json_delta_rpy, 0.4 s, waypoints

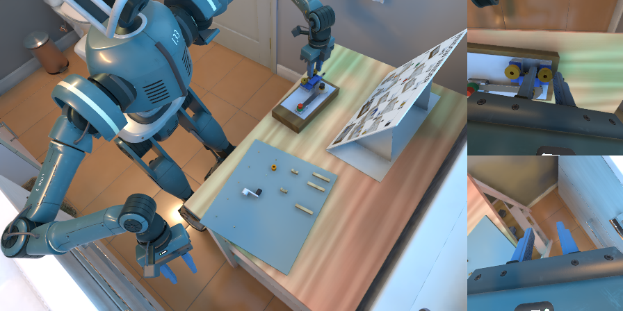R 434 -380 159, 41 -19 -89, -49 -87 -4, 41. L 370 414 83, 0 0 -100, 29 96 0, 31. Base. Camera 676 -365 894, -37 36 -86, 82 57 -12

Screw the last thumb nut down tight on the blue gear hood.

{"left": {"position": {"x": 0.0, "y": 0.2, "z": 0.1}, "rotation": {"roll": 0.0, "pitch": 0.0, "yaw": 16.8}}, "base": {"forward": -0.1, "left": 0.0, "turn_left": 0.0}}
